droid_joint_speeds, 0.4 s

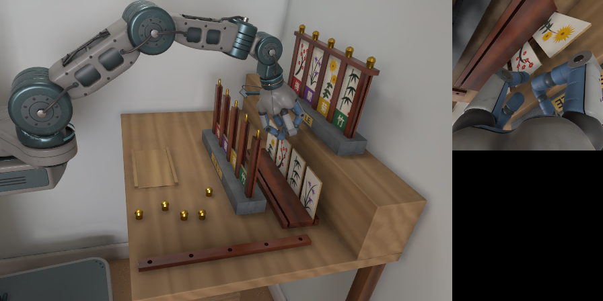R joints 53 -57 49 57 6 52 4, 762 -123 147, 37 -5 -93, 92 -11 37, 15, tips 0 -8 157, 21 0 125, 0 26 157, -21 0 125. Torso joints 581. Base. Camera 250 -878 595, 35 79 -50, 93 -36 9

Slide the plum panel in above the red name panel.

[0.00, 0.00, 0.02, 0.01, 0.00, -0.03, 0.00, 0.91, 0.000, 0.000, 0.000, 0.000, 0.000, 0.000, 0.000, 0.000, 0.000, 0.000, 0.000, 0.000, 0.000, 0.000, 0.000, 0.000]
